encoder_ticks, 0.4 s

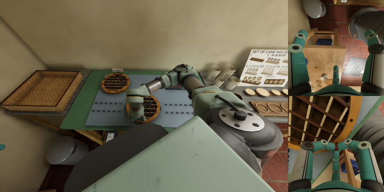R joints 65 37 -92 130 -151 109 90, 336 -133 59, 0 0 -100, -85 53 0, 7, tips 0 -11 132, 11 6 132, -10 6 132. L joints 114 77 -95 120 -123 129 -93, 358 402 316, 0 0 -100, 0 -100 0, 142, tips 0 82 147, 71 -41 147, -71 -41 147. Torso joints 418. Base. Head -30 53. Camera 89 -36 645, 52 -31 -80, -51 -86 0
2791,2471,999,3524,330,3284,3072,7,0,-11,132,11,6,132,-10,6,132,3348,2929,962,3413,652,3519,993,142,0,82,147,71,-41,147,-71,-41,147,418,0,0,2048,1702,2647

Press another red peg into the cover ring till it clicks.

2776,2470,992,3513,318,3271,3071,0,0,2,122,-8,-5,115,9,-5,115,3348,2929,962,3413,652,3519,993,142,0,82,147,71,-41,147,-71,-41,147,418,0,0,2048,1702,2647
